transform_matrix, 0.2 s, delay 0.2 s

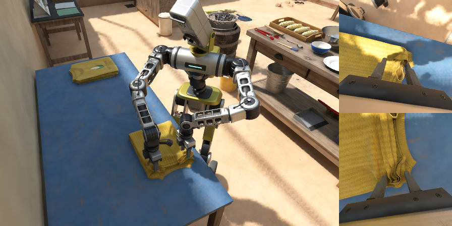R 575 -55 846, 3 2 -100, 67 74 4, 48. L 443 66 845, 2 3 -100, 67 74 4, 48. Base. Camera 1213 278 1795, -71 -28 -65, -36 93 0
right matrix: -0.737 0.675 0.027 0.575 0.675 0.737 0.024 -0.055 -0.003 0.035 -0.999 0.846; gripper: 0.048
left matrix: -0.738 0.675 0.024 0.443 0.675 0.737 0.028 0.066 0.001 0.036 -0.999 0.845; gripper: 0.048
base: 0.000 0.000 0.000

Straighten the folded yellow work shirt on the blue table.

right matrix: -0.737 0.675 0.050 0.573 0.676 0.735 0.054 -0.057 0.000 0.074 -0.997 0.848; gripper: 0.080
left matrix: -0.738 0.673 0.048 0.442 0.675 0.736 0.054 0.064 0.001 0.072 -0.997 0.848; gripper: 0.080
